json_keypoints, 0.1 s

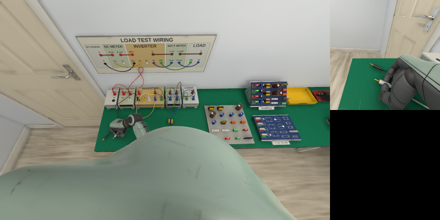R 276 419 -2, -38 14 -91, 26 96 4, 0, tips 22 44 128, 25 67 130, 8 52 83, -13 48 73. Base. Head 15 61. Camera 93 17 884, 46 12 -88, 26 -97 0
{"arm": {"points": [322.4, 401.9, 107.8, 273.8, 408.9, -2.1, 279.0, 428.2, -1.4], "thumb": [22.3, 44.4, 127.5], "index": [24.6, 67.2, 130.2], "middle": [8.4, 52.0, 82.5], "ring": [-13.4, 48.4, 73.3]}, "base": [0.0, 0.0, 0.000], "head": [0.263, 1.072]}

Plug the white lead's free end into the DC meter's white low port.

{"arm": {"points": [322.4, 402.0, 107.1, 273.7, 409.0, -2.8, 279.0, 428.3, -2.1], "thumb": [23.4, 52.3, 123.2], "index": [26.7, 58.3, 124.8], "middle": [8.4, 52.0, 78.5], "ring": [-13.4, 49.4, 70.3]}, "head": [0.265, 1.072]}
